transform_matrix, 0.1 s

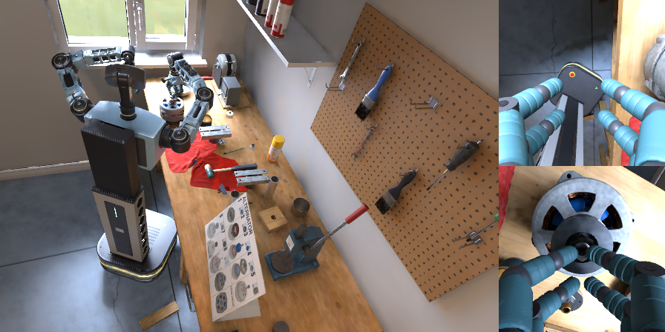R 523 -17 165, 0 0 -100, 51 86 0, 8, tips 18 -12 128, 19 12 129, -19 10 129, -19 -10 129. L 397 181 200, 2 2 -100, 51 -86 0, 36, tips 19 26 131, 19 -26 131, -19 -26 131, -19 25 131. Base. Camera -919 -617 1281, 69 3 -72, 24 -95 19
right matrix: -0.861 0.508 -0.003 0.523 0.508 0.861 0.003 -0.017 0.004 0.001 -1.000 0.165; gripper: 0.008; thumb: 0.018 -0.012 0.128; index: 0.019 0.012 0.129; middle: -0.019 0.010 0.129; ring: -0.019 -0.010 0.129
left matrix: 0.861 0.509 0.019 0.397 0.509 -0.861 0.015 0.181 0.024 -0.004 -1.000 0.200; gripper: 0.036; thumb: 0.019 0.026 0.131; index: 0.019 -0.026 0.131; middle: -0.019 -0.026 0.131; ring: -0.019 0.025 0.131
base: 0.000 0.000 0.000

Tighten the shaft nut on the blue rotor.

right matrix: -0.350 0.937 -0.001 0.515 0.937 0.350 0.004 -0.025 0.004 0.000 -1.000 0.158; gripper: 0.009; thumb: 0.019 -0.013 0.130; index: 0.019 0.012 0.130; middle: -0.019 0.012 0.130; ring: -0.019 -0.012 0.130
left matrix: 0.861 0.509 0.018 0.398 0.509 -0.861 0.017 0.181 0.024 -0.006 -1.000 0.200; middle: -0.019 -0.025 0.131; ring: -0.019 0.025 0.130
base: 0.000 0.000 0.001
